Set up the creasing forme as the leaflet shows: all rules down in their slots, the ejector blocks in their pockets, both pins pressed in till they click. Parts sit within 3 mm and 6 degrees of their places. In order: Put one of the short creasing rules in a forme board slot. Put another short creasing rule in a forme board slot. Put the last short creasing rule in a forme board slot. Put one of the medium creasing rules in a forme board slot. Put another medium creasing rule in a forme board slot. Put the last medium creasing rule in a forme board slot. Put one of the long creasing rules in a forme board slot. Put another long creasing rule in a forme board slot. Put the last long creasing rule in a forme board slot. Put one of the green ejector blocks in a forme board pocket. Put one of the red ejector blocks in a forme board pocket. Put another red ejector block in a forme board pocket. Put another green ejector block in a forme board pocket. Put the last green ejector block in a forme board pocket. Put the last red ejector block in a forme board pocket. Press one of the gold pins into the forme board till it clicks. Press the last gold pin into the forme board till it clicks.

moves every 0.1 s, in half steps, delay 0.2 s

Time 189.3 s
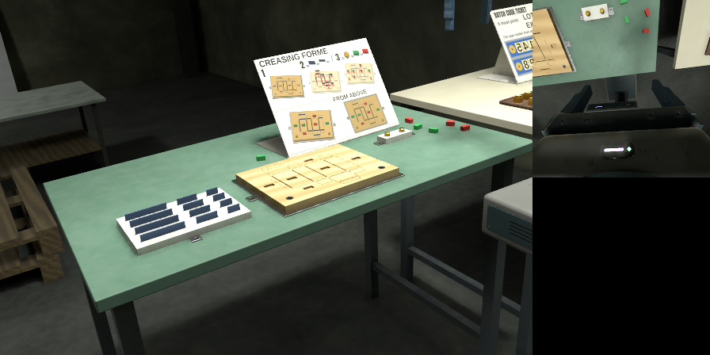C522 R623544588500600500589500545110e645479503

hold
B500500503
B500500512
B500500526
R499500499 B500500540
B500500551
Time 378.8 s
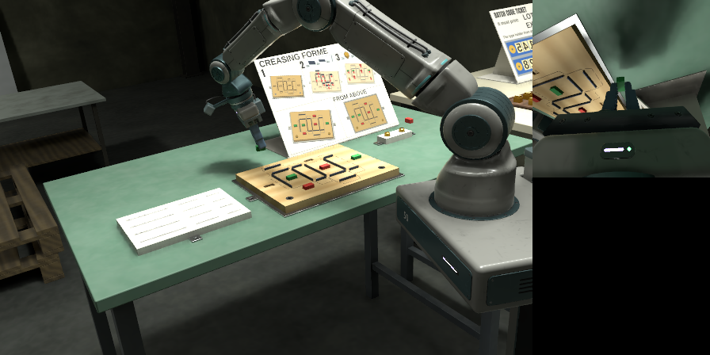C522 R487608579527596509472499596013e528510518

R511500398500488500500
R511504398500486500500
R511512403499486499500
R508520415499486499500
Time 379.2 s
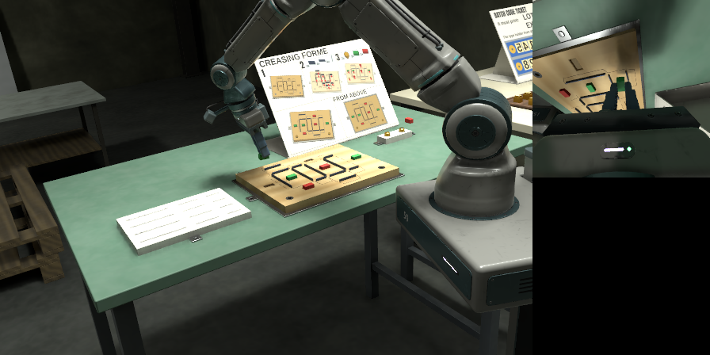C522 R489607557526596512463498593013e533501505

R506524440500486500500
R504524463500488500500
R501518484500492500500
hold
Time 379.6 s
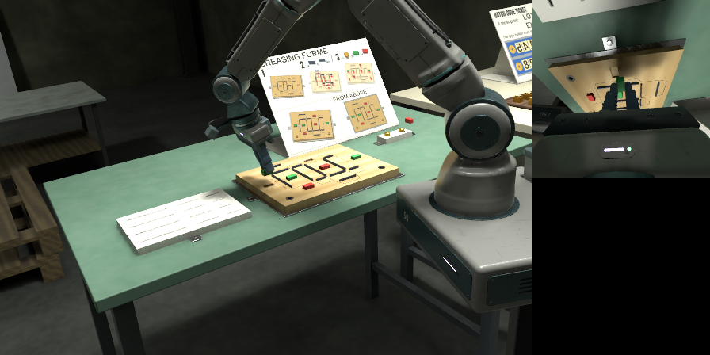C522 R491611541525596515453499588013e533498499

R500502500
hold
hold
hold
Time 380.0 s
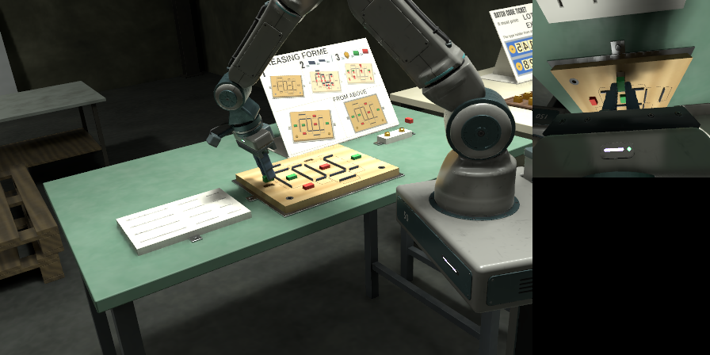C522 R491613540525596516451499587013e533499499

R500500500
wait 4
R500510500
R500518500497500500500
R499518501
R499512501
R500508500
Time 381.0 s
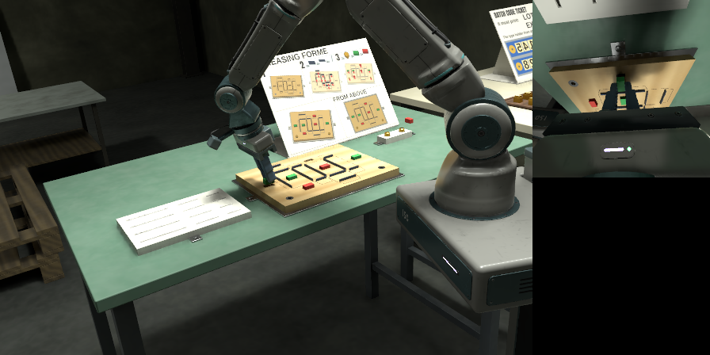C522 R491616540525596514451500587013e532500500

R500506500
hold
hold
hold
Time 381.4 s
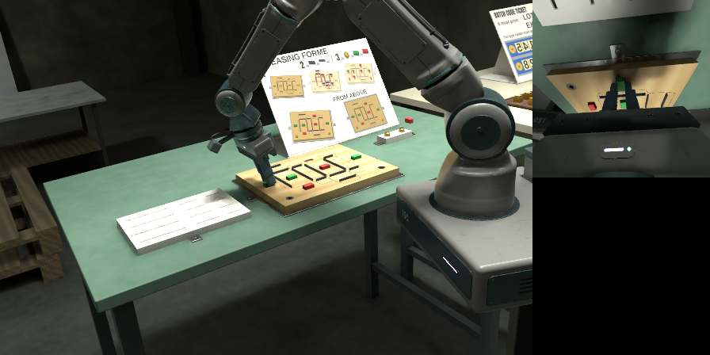C522 R491617540525596514451500587013e531501500

R500500500
R500502500500500500514
R500502500500500500511
hold
hold
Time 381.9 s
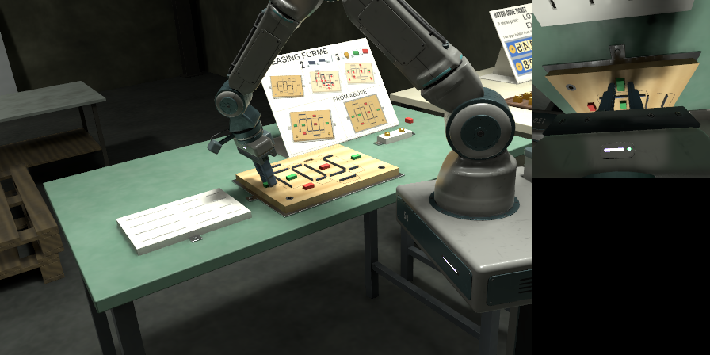C522 R490618540525596514451500587024e531501500

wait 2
R500488500
R500476500499500501476
R500470500496500507500
R500472500492500514500
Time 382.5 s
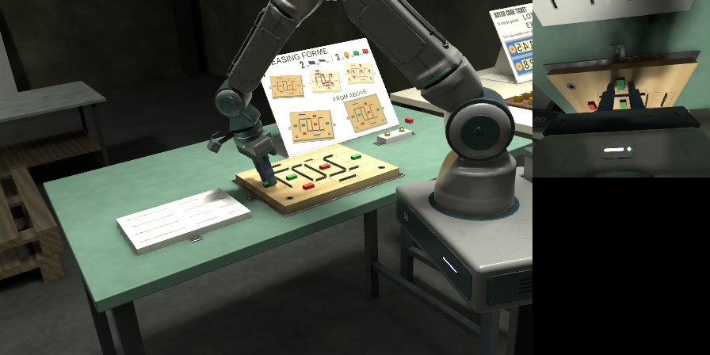C522 R490615540525596514451500587012e532500500

R499474499488500522500
R499482499485500525500
R499498499484500526500
R497512497485500525500
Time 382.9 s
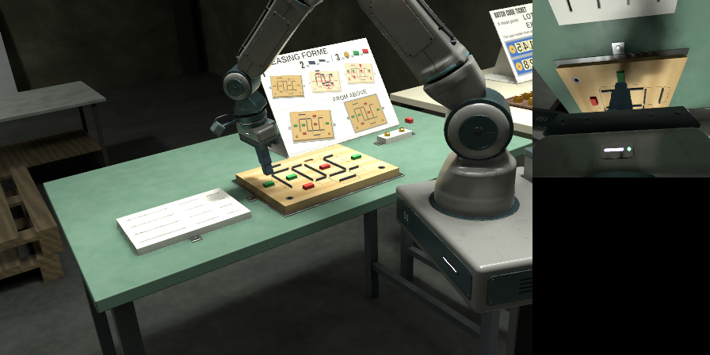C522 R490610540511599507451500587000e541494503

R499512499491500516500
hold
R500502500
R500502500
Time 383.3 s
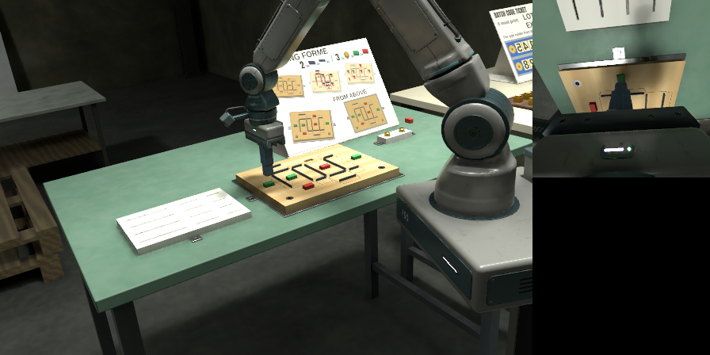C522 R490612540499600500451500587000e545493507

hold
hold
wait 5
R499510501
R499518501
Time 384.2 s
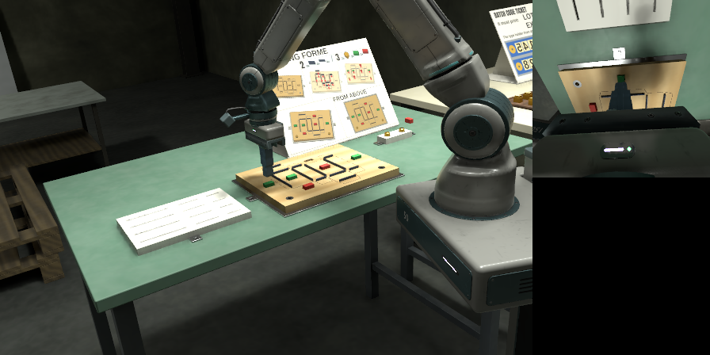C522 R490612540499600500451500587000e545493507

R500518500
R500512500
R500510500
R500510500
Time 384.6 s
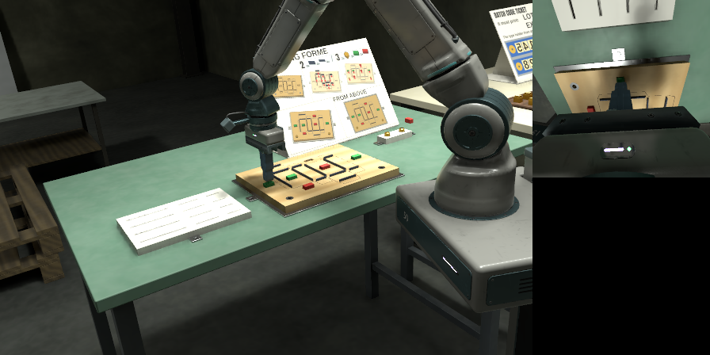C522 R490616540499600500451500587000e543495508

R500510500
R500508500
hold
hold
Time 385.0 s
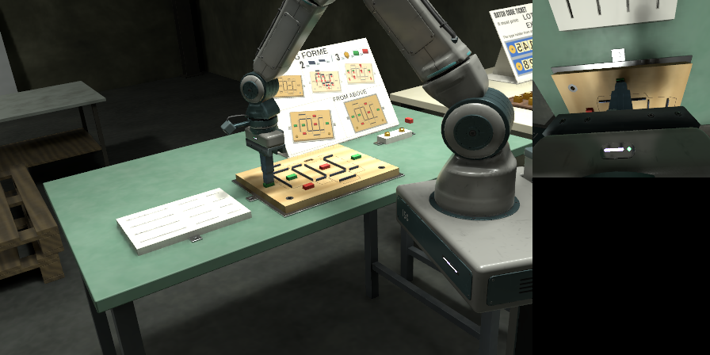C522 R490617540499600500451500587000e542495508

R500502500500500500530
R500494500
R500486500
R500480500
R500486500
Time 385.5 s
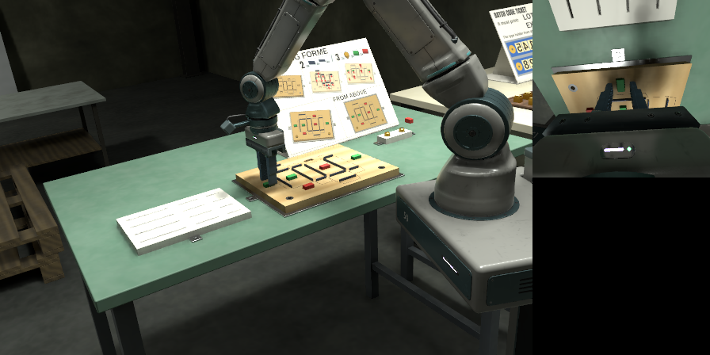C522 R490616540499600500451500587030e543494508

R500496500
hold
R500502500
hold
hold
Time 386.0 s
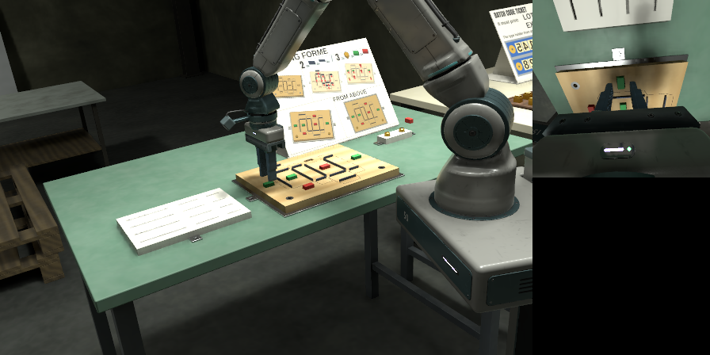C522 R490614540499600500451500587030e544494507

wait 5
R501486501500502500505
R506474505500506500500
R522472520499514501497
R541478541499524504500
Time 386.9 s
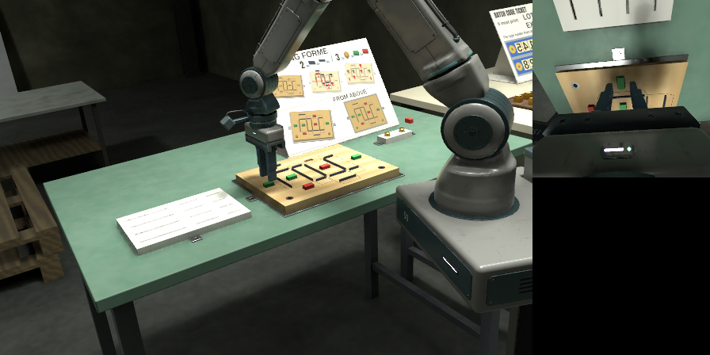C522 R490612540499600500452500587035e545493507

R560482562497528506500
R570484571497530506500
R575488578497530506500
R576492579499528504500
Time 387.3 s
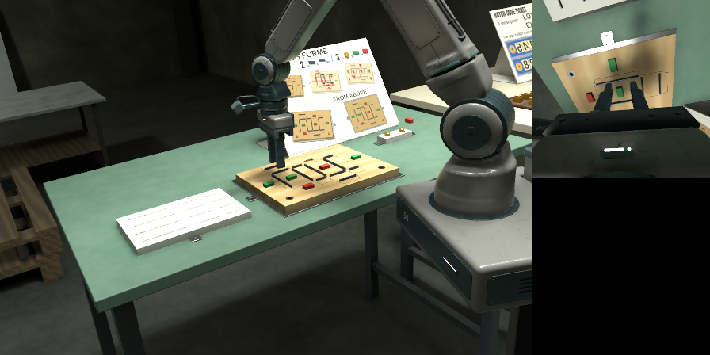C522 R500608550496600499467500594032e553490509

R576494579499528504500
R575496578499528504500
R575496578499528504500
R578498578500528506500
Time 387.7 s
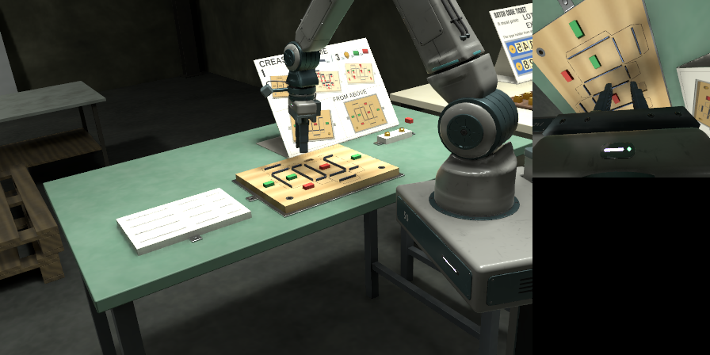C522 R516606566492600499488500599032e560489515

R578498578500530506500
R576498579502530504500
R575500581502528504500e514512535
R575502578500528506500
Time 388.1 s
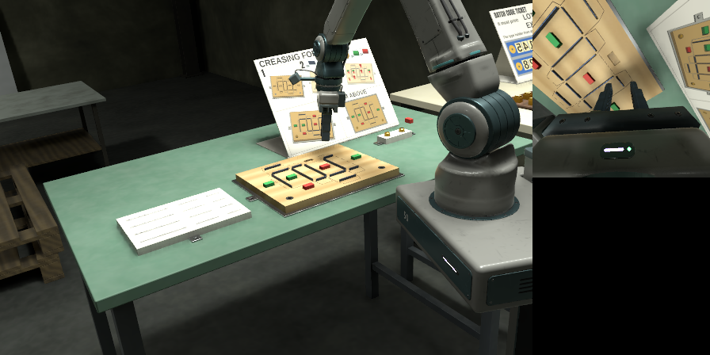C522 R533605583488599501510500600032e566490522

R576502577502528504500
R578502578502530504500
R576502579502530504500
R576504579502528504500
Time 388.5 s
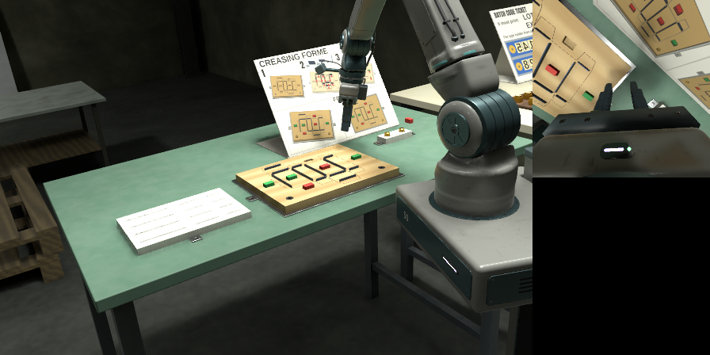C522 R549606600485599504530500595032e569494531

R576506579503528506500
R575506578503528506500
R575506578504530504500
R575506578504530504500
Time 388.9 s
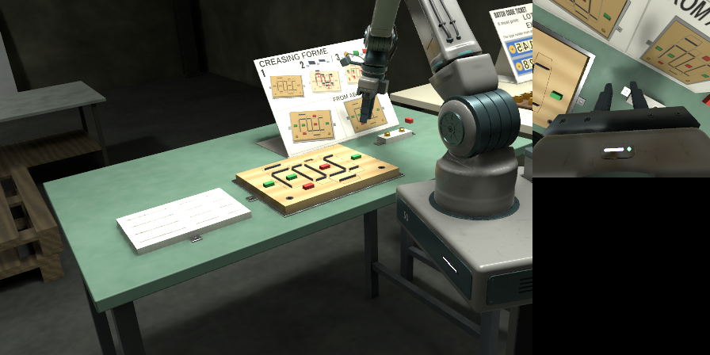C522 R566606616482598509550501587032e575500541

R576508577504528504500
R578512578504528504500
R575514578504530504500
R573516577504530504500
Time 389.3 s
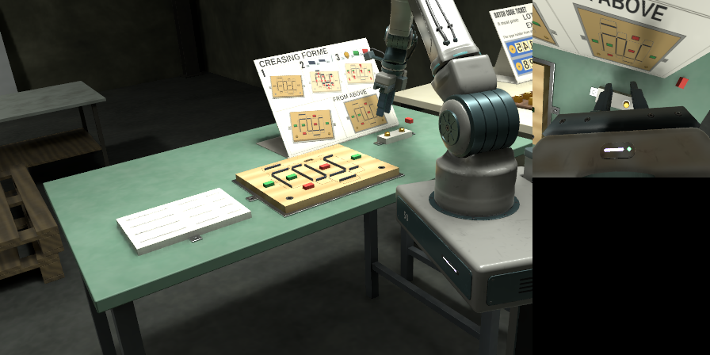C522 R582608633482597515567501574032e581508551

R570520574504528504500
R565524566506528503500
R547528549506530503500
R528526529506528503500
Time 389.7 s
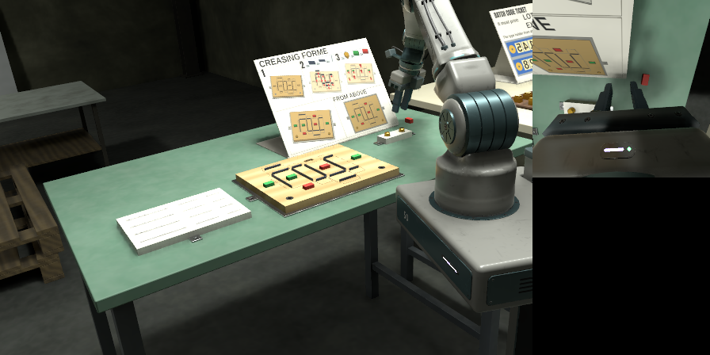C522 R598612649483596521581502558032e587520561

R513516512504516501500
R504508504
hold
hold
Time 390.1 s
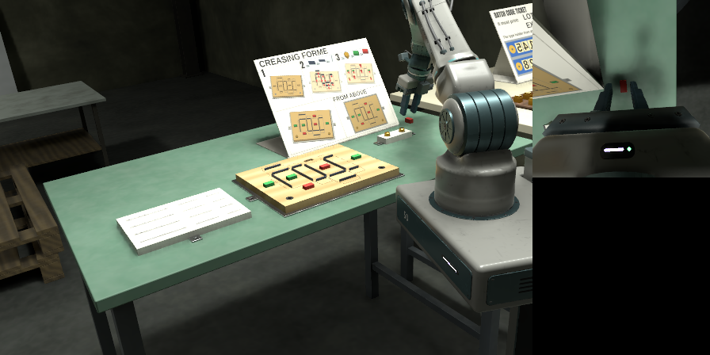C522 R604616655485595526589501545032e588523563

R499500499
hold
hold
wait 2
R503506500
